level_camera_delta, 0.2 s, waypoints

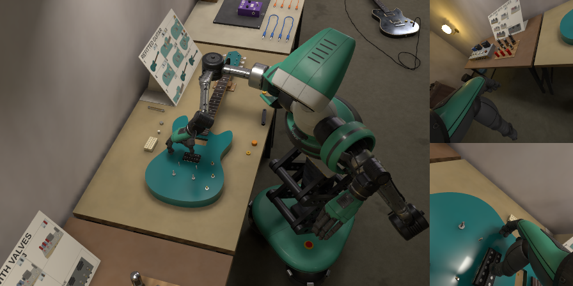R -175 1333 1176, 2 100 -1, -96 3 27, 71, tips 15 4 124, 24 89 125, 6 90 126, -10 40 66, -21 39 59. L 322 1142 714, 0 100 0, 88 0 48, 96, tips 15 12 123, 21 -106 124, 4 -106 125, -13 -107 122, -28 -104 102. Base. Camera 1400, -2 74 68, 100 3 0

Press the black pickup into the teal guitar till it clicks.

R501506500501500501499t500500500i500501500m500500500r500500499l499500499 L499500500 B500500500
